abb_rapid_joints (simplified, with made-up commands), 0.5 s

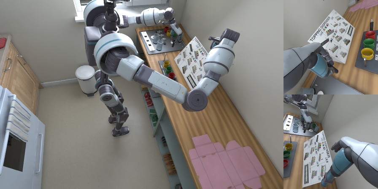R joints 79 48 -53 97 84 -77 -8, 724 -194 1230, 1 0 -100, 64 77 0, 119, tips 21 -14 152, 30 130 154, 6 130 155. L joints 45 45 -30 104 67 -75 -15, 674 233 1031, 1 0 -100, -66 75 0, 8, tips 21 -43 153, 30 -71 154, 6 -72 154. Torso joints 562. Base. Camera -134 -870 2012, 24 51 -83, 94 -34 7
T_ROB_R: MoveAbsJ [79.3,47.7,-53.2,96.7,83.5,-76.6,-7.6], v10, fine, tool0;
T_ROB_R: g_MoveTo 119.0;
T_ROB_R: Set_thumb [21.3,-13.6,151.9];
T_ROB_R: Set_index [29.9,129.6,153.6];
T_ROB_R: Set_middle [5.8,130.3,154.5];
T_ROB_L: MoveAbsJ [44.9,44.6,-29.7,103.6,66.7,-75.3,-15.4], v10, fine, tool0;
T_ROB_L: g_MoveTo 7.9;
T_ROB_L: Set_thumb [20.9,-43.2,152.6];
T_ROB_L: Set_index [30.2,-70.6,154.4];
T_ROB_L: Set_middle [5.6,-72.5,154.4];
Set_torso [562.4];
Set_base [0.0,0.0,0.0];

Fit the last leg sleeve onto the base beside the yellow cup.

T_ROB_R: Set_thumb [21.2,-13.5,151.9];
T_ROB_R: Set_index [30.0,129.5,153.6];
T_ROB_L: MoveAbsJ [41.9,46.3,-30.2,120.8,64.8,-79.5,-2.9], v300, fine, tool0;
T_ROB_L: g_MoveTo 0.0;
T_ROB_L: Set_thumb [23.4,-59.4,147.7];
T_ROB_L: Set_index [29.9,-60.5,151.1];
T_ROB_L: Set_middle [5.7,-66.9,151.6];
Set_base [-0.1,0.1,0.0];
